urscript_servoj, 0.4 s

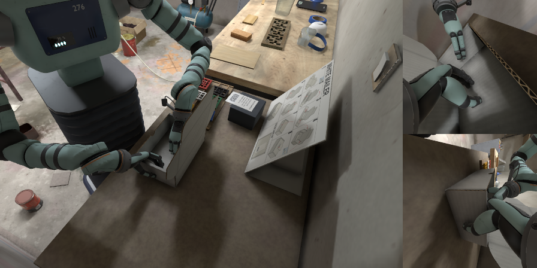R joints 26 16 -29 93 79 -75 -72, 459 -7 32, 56 25 -79, -40 92 1, 17, tips 13 37 102, 17 67 105, 4 66 104. L joints 29 45 -48 111 61 -64 21, 408 120 15, 5 3 -100, -60 80 0, 30, tips 13 -17 104, 18 -60 105, 4 -61 105. Torso joints 325. Base. Camera 819 -174 665, -47 47 -75, 66 75 6
servoj([0.4543, 0.2744, -0.4977, 1.6272, 1.3712, -1.3159, -1.2525]) # right
rq_move(201) # right
set_thumb([0.013, 0.037, 0.102]) # right
set_index([0.017, 0.067, 0.105]) # right
set_middle([0.004, 0.066, 0.104]) # right
servoj([0.5059, 0.7939, -0.8349, 1.9413, 1.0693, -1.1149, 0.3657]) # left
rq_move(159) # left
set_thumb([0.013, -0.017, 0.104]) # left
set_index([0.018, -0.060, 0.105]) # left
set_middle([0.004, -0.061, 0.105]) # left
set_torso([0.325])
set_base([0.000, 0.000, 0.0000])

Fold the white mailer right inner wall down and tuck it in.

servoj([0.4577, 0.2715, -0.4997, 1.6262, 1.3684, -1.3166, -1.2482]) # right
rq_move(255) # right
set_thumb([0.018, 0.068, 0.083]) # right
set_index([0.017, 0.044, 0.100]) # right
set_middle([0.004, 0.057, 0.102]) # right
servoj([0.4873, 0.7875, -0.8367, 1.9205, 1.0480, -1.0769, 0.3361]) # left
rq_move(171) # left
set_thumb([0.014, -0.021, 0.105]) # left
set_middle([0.004, -0.060, 0.105]) # left
set_base([0.000, 0.000, 0.0004])
